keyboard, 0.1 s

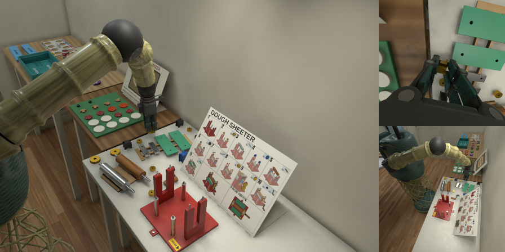R -156 847 1187, 4 100 1, 38 0 -93, 23. Base. Camera 913, 2 58 82, 100 -3 0

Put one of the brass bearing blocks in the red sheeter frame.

> d5 r17 s15 x13
